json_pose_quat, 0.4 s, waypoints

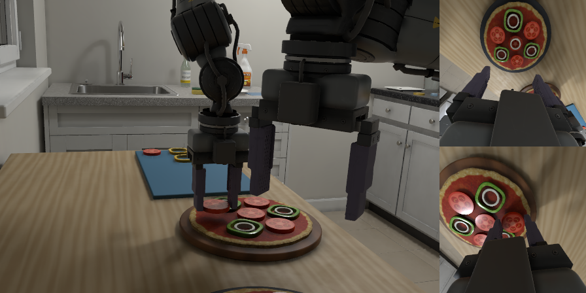R 340 -18 916, 0 0 -100, 100 0 0, 49. L 333 279 1034, 0 0 -100, 64 -77 0, 94. Base. Camera 543 667 1180, -28 -93 -23, -96 28 4
{"right": {"position": [0.340, -0.018, 0.916], "rotation": [0.000, 0.706, 0.708, -0.002], "gripper": 0.049}, "left": {"position": [0.333, 0.279, 1.034], "rotation": [0.000, 0.941, 0.338, 0.001], "gripper": 0.094}, "base": [0.000, 0.000, 0.000]}

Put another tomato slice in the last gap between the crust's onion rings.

{"right": {"position": [0.339, -0.018, 0.899], "rotation": [0.000, 0.709, 0.705, 0.000]}}
